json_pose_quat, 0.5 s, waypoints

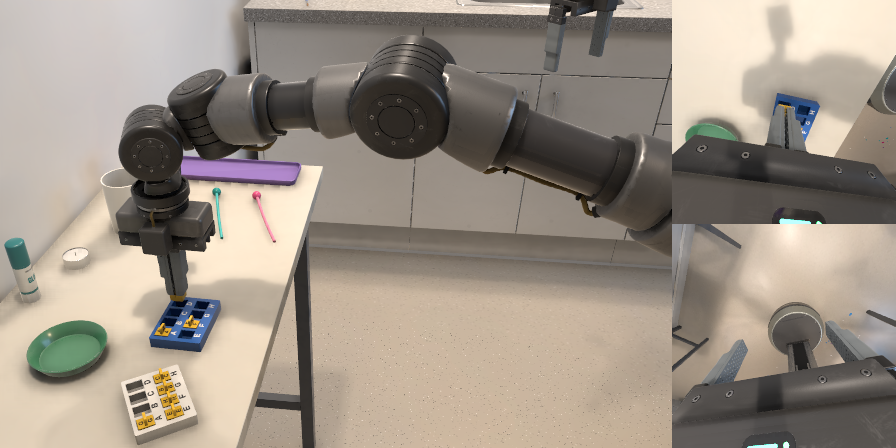R 456 16 258, 0 0 -100, 0 -100 0, 110. L 574 679 47, 0 0 -100, -73 -68 0, 2. Camera -106 934 572, 67 -52 -53, -62 -79 -1
{"right": {"position": [0.456, 0.016, 0.258], "rotation": [0.000, 1.000, 0.000, 0.000], "gripper": 0.110}, "left": {"position": [0.574, 0.679, 0.047], "rotation": [0.001, -0.918, 0.397, -0.001], "gripper": 0.002}}

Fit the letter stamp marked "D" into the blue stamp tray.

{"left": {"position": [0.575, 0.679, 0.032], "gripper": 0.000}}
